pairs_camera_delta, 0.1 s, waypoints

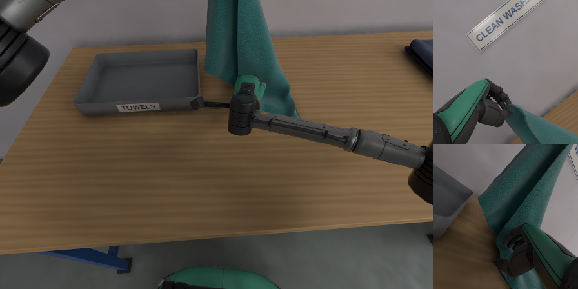R 78 -135 615, 12 14 98, 19 -97 11, 32, tips 15 24 124, 21 72 126, 4 72 125, -13 72 122, -28 75 109. L 30 -408 383, 7 1 100, -7 100 0, 1, tips 15 -41 122, 21 -58 125, 4 -57 125, -12 -52 121, -27 -54 109. Base. Head 5 45. Camera 449, -1 -58 -81

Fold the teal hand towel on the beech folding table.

R: position x=-3 y=+11 z=-8 rotation rx=+0.0 ry=-0.2 rz=-0.2 grip=+4 thumb thumb_x=+0 thumb_y=-4 thumb_z=+1 index index_x=+0 index_y=+0 index_z=-1 middle middle_x=+0 middle_y=+0 middle_z=+0 ring ring_x=+0 ring_y=+1 ring_z=+0 little little_x=+0 little_y=+1 little_z=+0 | L: position x=+0 y=+0 z=+0 grip=-1 thumb thumb_x=+2 thumb_y=-7 thumb_z=-3 index index_x=+0 index_y=+6 index_z=-2 middle middle_x=+0 middle_y=+3 middle_z=-1 ring ring_x=+0 ring_y=+0 ring_z=+0 little little_x=+0 little_y=+0 little_z=+0 | base forward=+0 left=-1 turn_left=+0.0 | head pan=+0.1 tilt=-0.1
